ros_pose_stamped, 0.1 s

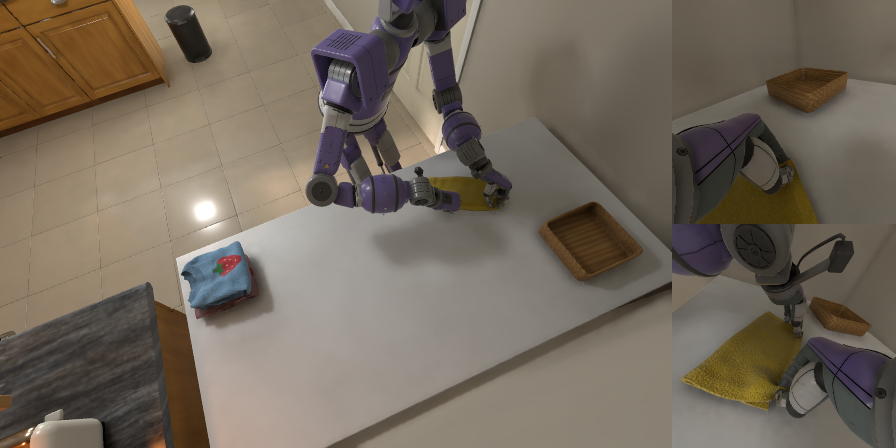R 388 -118 813, -13 21 -97, 80 60 3, 0, tips 16 40 120, 17 57 122, 6 43 68, -10 40 61. L 519 -11 814, 29 -31 -91, -77 -64 -3, 0, tips 17 -39 121, 17 -56 122, 6 -43 70, -10 -40 61. Base. Camera 565 -756 1833, -37 30 -88, 75 66 -9
right_pose: {position: {x: 0.3877, y: -0.1182, z: 0.8128}, orientation: {x: -0.441, y: -0.889, z: -0.066, w: 0.105}}
right_gripper: {position: 0.0000}
right_thumb: {thumb_x: 0.0161, thumb_y: 0.0404, thumb_z: 0.1204}
right_index: {index_x: 0.0169, index_y: 0.0566, index_z: 0.1223}
right_middle: {middle_x: 0.0062, middle_y: 0.0433, middle_z: 0.0684}
right_ring: {ring_x: -0.0098, ring_y: 0.0402, ring_z: 0.0607}
left_pose: {position: {x: 0.5191, y: -0.0108, z: 0.8145}, orientation: {x: 0.883, y: -0.418, z: 0.200, w: 0.079}}
left_gripper: {position: 0.0000}
left_thumb: {thumb_x: 0.0167, thumb_y: -0.0388, thumb_z: 0.1211}
left_index: {index_x: 0.0166, index_y: -0.0560, index_z: 0.1218}
left_middle: {middle_x: 0.0061, middle_y: -0.0435, middle_z: 0.0697}
left_ring: {ring_x: -0.0099, ring_y: -0.0401, ring_z: 0.0611}
base: {forward: 0.0000, left: 0.0000, turn_left: 0.000}

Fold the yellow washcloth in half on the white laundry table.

right_pose: {position: {x: 0.3896, y: -0.1171, z: 0.8088}, orientation: {x: -0.441, y: -0.889, z: -0.066, w: 0.105}}
right_thumb: {thumb_x: 0.0161, thumb_y: 0.0414, thumb_z: 0.1214}
right_index: {index_x: 0.0169, index_y: 0.0526, index_z: 0.1223}
right_middle: {middle_x: 0.0062, middle_y: 0.0433, middle_z: 0.0654}
right_ring: {ring_x: -0.0098, ring_y: 0.0403, ring_z: 0.0585}
left_pose: {position: {x: 0.5172, y: -0.0129, z: 0.8125}, orientation: {x: 0.882, y: -0.419, z: 0.199, w: 0.079}}
left_gripper: {position: 0.0089}
left_thumb: {thumb_x: 0.0147, thumb_y: -0.0248, thumb_z: 0.1251}
left_index: {index_x: 0.0146, index_y: -0.0680, index_z: 0.1258}
left_middle: {middle_x: 0.0061, middle_y: -0.0435, middle_z: 0.0739}
left_ring: {ring_x: -0.0099, ring_y: -0.0402, ring_z: 0.0658}
base: {forward: 0.0000, left: -0.0001, turn_left: 0.000}
